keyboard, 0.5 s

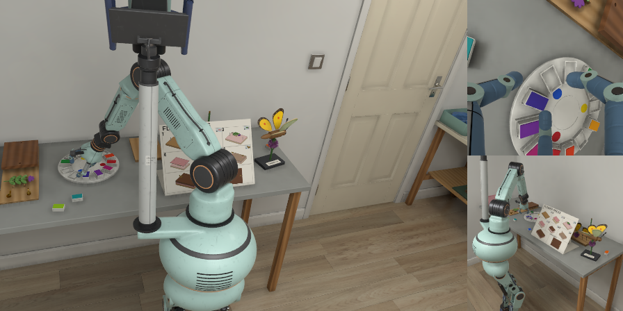R -518 1024 1400, -55 82 14, -18 -28 94, 60, tips 0 -39 147, 32 19 146, -33 19 147. Base. Camera 1113, 7 54 84, 99 -12 0

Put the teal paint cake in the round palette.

> r2 s15 e10 x1
